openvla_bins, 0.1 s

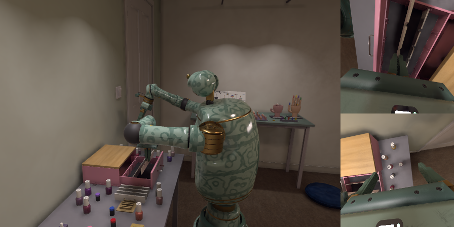R -199 31 1539, -40 89 24, 10 -22 97, 110. L -127 257 1291, -1 97 23, -98 -5 17, 3. Base. Camera 661, 1 -97 -23

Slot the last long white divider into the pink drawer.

128 128 128 128 128 128 255 128 132 129 129 128 128 0 128 128 128
